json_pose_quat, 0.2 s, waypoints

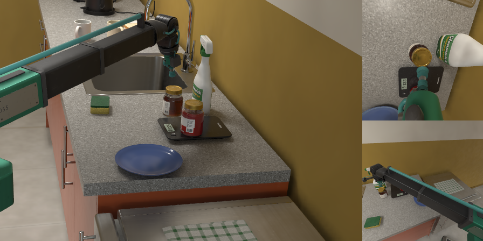R 129 963 152, 3 30 -95, 40 87 29, 40. Camera 1084 -751 831, -43 81 -40, 87 49 7
{"arm": {"position": [0.129, 0.963, 0.152], "rotation": [0.019, -0.205, -0.967, -0.152], "gripper": 0.040}}

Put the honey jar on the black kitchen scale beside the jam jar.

{"arm": {"position": [0.133, 0.976, 0.132], "rotation": [0.012, -0.206, -0.973, -0.098], "gripper": 0.000}}
